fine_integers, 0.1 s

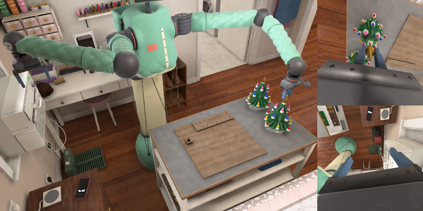R 290 -750 1394, 0 0 -100, 0 -100 0, 110. L 807 513 1066, 0 0 -100, -10 -99 0, 25. Base. Camera 1425 -605 1977, -70 31 -65, 47 88 -9
28969,-74974,139442,-31413,-3,31,11000,80662,51304,106564,-31370,1599,74,2512,0,0,0

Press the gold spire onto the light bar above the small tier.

28982,-74946,139459,-31407,-4,30,11000,80706,51306,105148,-31374,1599,42,0,0,1,-2
